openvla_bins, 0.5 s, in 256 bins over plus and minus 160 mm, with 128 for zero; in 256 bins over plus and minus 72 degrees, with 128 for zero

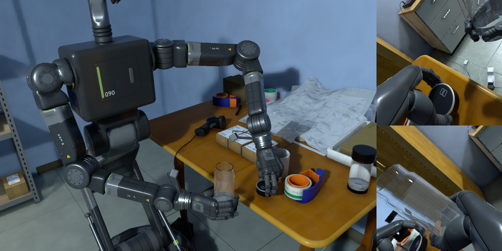R 146 229 1028, 91 -19 36, 40 37 -84, 22, tips 14 24 122, 20 66 123, 4 57 124, -12 60 120, -27 85 110. L 272 215 1112, 8 90 43, -19 -41 89, 58, tips 14 -9 125, 23 -81 125, 6 -82 125, -10 -43 56, -22 -42 51. Camera 725, -7 -90 -42

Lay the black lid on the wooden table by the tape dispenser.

128 128 128 128 128 128 19 128 128 128 128 128 128 128 128 128 128 128 128 128 128 128 129 134 132 128 128 128 114 128 128 128 128 128 128 128 128 128 128 128 128 128 128 128
